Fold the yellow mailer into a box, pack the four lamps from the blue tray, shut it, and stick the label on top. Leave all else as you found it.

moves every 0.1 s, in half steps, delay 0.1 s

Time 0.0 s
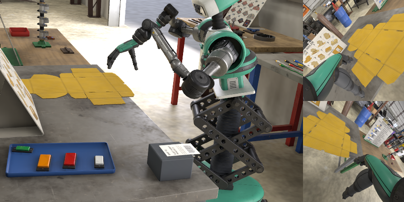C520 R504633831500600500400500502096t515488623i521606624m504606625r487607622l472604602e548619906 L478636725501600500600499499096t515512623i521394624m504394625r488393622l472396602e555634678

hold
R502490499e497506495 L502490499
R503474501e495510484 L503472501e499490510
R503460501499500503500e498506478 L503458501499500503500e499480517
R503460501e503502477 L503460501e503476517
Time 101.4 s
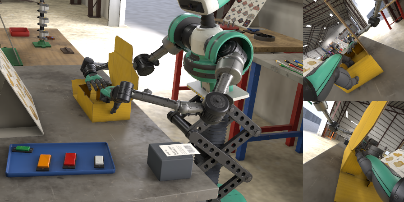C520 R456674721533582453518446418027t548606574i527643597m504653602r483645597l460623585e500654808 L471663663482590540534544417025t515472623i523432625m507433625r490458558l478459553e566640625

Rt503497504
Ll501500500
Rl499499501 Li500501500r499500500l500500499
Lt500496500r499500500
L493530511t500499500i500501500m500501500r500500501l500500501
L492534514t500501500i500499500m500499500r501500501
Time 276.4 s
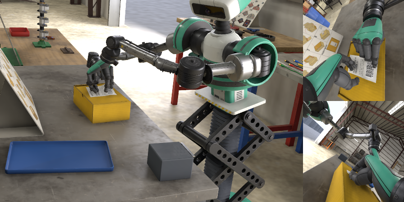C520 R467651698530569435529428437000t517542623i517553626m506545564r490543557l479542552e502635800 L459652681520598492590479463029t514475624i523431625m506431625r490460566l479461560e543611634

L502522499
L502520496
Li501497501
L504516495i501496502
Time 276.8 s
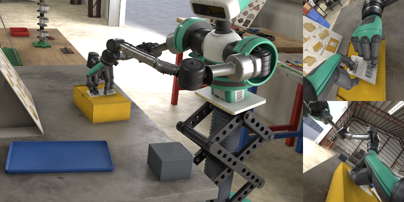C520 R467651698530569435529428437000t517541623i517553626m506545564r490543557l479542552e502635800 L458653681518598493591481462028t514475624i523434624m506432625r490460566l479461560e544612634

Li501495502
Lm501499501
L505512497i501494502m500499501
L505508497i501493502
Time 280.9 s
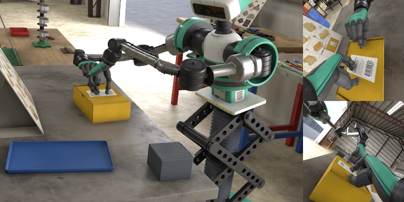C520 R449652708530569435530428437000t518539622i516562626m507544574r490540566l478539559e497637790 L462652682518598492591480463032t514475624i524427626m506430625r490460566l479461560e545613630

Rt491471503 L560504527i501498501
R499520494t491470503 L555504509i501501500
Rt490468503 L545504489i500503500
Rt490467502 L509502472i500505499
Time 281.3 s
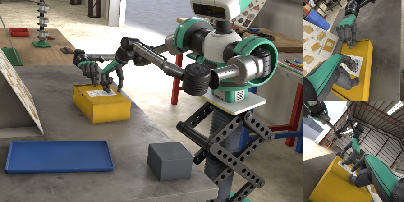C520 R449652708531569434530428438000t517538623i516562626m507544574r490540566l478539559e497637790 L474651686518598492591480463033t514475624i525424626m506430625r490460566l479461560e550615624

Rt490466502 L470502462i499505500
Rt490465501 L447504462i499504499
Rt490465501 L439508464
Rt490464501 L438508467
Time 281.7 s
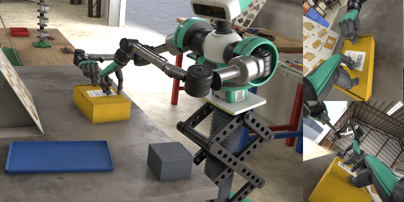C520 R449651708531569434530428438002t516536623i516562626m507544574r490540566l478539559e497637790 L469652679520598492590479462030t514475624i524430626m506430625r490460566l479461560e548614626

L439508472
L441508496
Rt490464501 L450508521
L466510541
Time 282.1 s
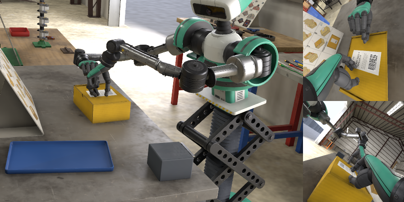C520 R450651708531569434530428438003t516535623i516562626m507544574r490540566l478539559e497637790 L457653676520598492590479462029t514475624i524433625m506430625r490460566l479461560e543612636

L484512551i500497501
L514512547i500496502m500500501
Rt490464501 L541510538i501494502
Rt490463501 L556510532i501493502
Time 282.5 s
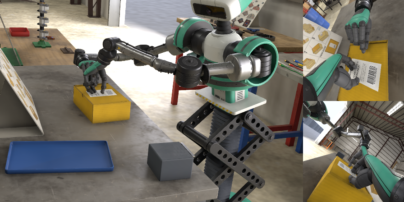C520 R450651708531569434530428438003t516535623i516562626m507544574r490540566l478539559e497637790 L457653686519598492590480463028t514475624i523434625m506431625r490460566l479461560e542613638

L561508531
L561508531i502494501
L555506530
Rt490462501 L535508519
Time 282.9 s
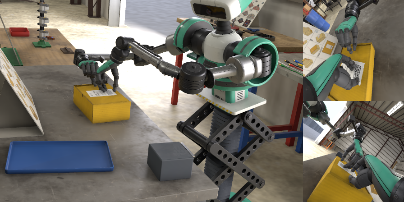C520 R450651708531569434530428438003t516534623i516562626m507544574r490540566l478539559e497637790 L470652692518598492591481463031t514475624i524429626m506431626r490460566l479461560e545616631

Li501499501
hold
Li500501500
R496522498 L500508500
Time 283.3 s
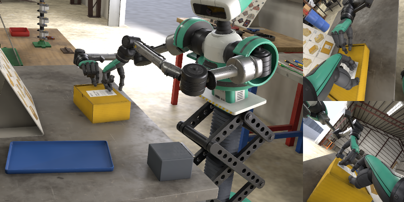C520 R450651708531569434530427438004t516534623i516562626m507544574r490540566l478539559e497637790 L473652694518598492591480463031t514475624i524428626m506431626r490460566l479461560e546616631

R496500498 L500492500i500501500
R493472500t491460499i500504500 L499472498i500502500
R491450508t492461498i499507500e493476511 L501448490
R488442519503504501500t497473497 L508438474501500502500
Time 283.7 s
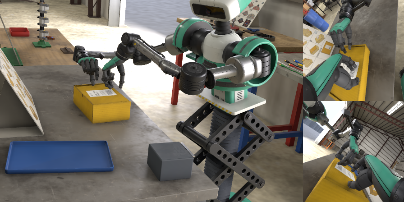C520 R448645708531569435529428437036t508504625i515565626m507544574r490540566l478539559e496635792 L473646693519598492590479462030t514475624i524430626m506431626r490460566l479461560e545613631

R476444538510512501500t501490498 L517450448500500504500e523480456
R464452552518518503500t505515502 L524468423501498506500e537492438
R455460562523520503500t507528502 L524478408502496508500e549502431
R452466564522522501500t506527501 L523484407503496505500
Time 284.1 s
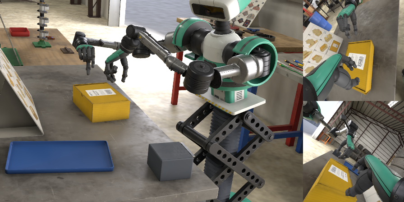C520 R441634719522577440522436426034t511507625i515569626m507544574r490540566l478539559e496627797 L477637678514599494592484464030t514475624i524430626m506431626r490460566l479461560e552611619

R452466564522522501500t504517499 L523482409503498505500
R457470561520520502500 L524482411501498506500
R474480539514514503500 L525482410501498506500
R491494512t500501500 L524482408501496506500
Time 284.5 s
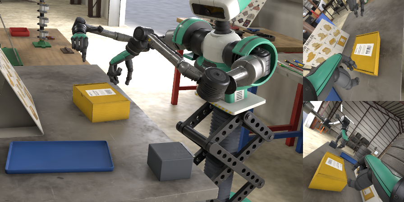C520 R432629731513585449512447416017t515524624i515569626m507544574r490540566l478539559e496620800 L481633659509599496593490465030t514475624i524430626m506431626r490460566l479461560e564613607

L524482408501496506500
L521484415503498505500
L513490448502500503500
hold
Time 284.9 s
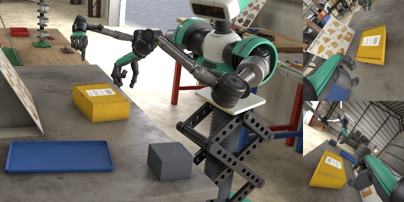C520 R432629731513585449512448416017t515524624i515569626m507544574r490540566l478539559e495620800 L486630642505600498594494467030t514475624i524430626m506431626r490460566l479461560e575614600

hold
hold
hold
hold
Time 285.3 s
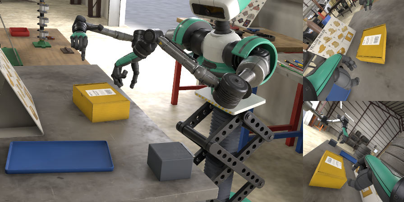C520 R432629731513585449512448416017t515524624i515569626m507544574r490540566l478539559e495620800 L485630642505600497594494467030t514475624i524430626m506431626r490460566l479461560e574614600

R502498499 L502500499
R502498499 L502502499
hold
hold
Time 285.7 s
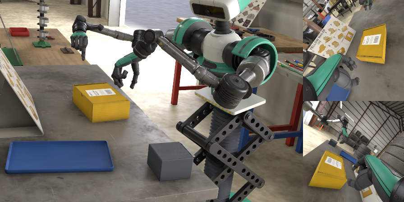C520 R432628731513585449512448416017t515524624i515569626m507544574r490540566l478539559e496620800 L486630642505600497594494467030t514475624i524430626m506431626r490460566l479461560e575614600

hold
hold
hold
hold
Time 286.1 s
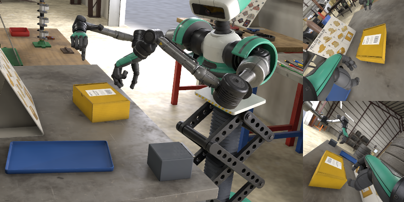C520 R432628731513585449512448416017t515524624i515569626m507544574r490540566l478539559e496620800 L486630642505600497594494467030t514475624i524430626m506431626r490460566l479461560e575614600

hold
hold
hold
hold
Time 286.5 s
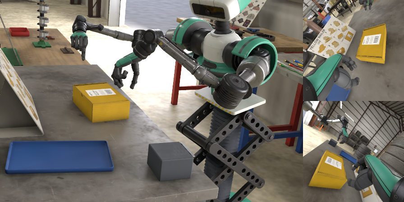C520 R432628731513585449512448416017t515524624i515569626m507544574r490540566l478539559e496620800 L486630642505600497594494467030t514475624i524430626m506431626r490460566l479461560e575614600

done
